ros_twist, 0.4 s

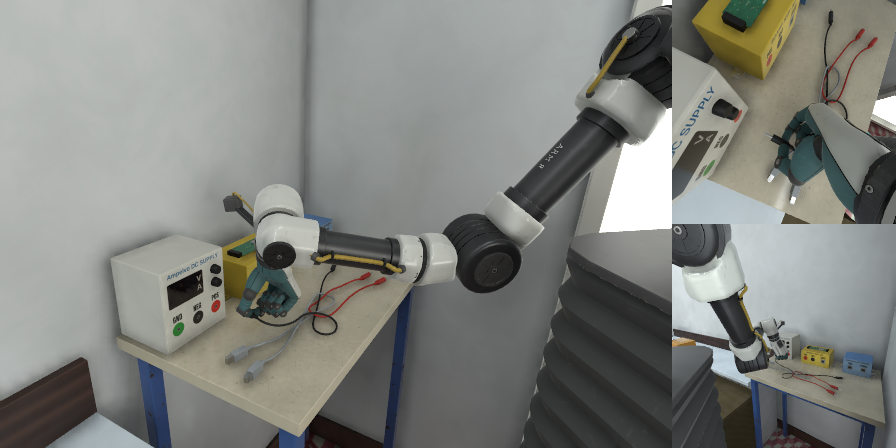R 528 -376 45, 51 14 -85, -58 -67 -46, 0, tips 17 36 106, 19 56 108, 6 45 63, -10 43 56, -22 42 51. Camera 545 250 442, -24 -91 -33, -97 24 4

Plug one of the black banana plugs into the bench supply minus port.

twist: {linear: {x: 0.087, y: 0.017, z: -0.033}, angular: {x: 0.04, y: -0.05, z: 0.08}}
gripper: {position: 0.000}
thumb: {thumb_x: 0.000, thumb_y: 0.000, thumb_z: 0.000}
index: {index_x: 0.002, index_y: -0.004, index_z: -0.005}
middle: {middle_x: 0.000, middle_y: 0.000, middle_z: 0.000}
ring: {ring_x: 0.000, ring_y: 0.000, ring_z: 0.000}
little: {little_x: 0.000, little_y: 0.000, little_z: 0.000}
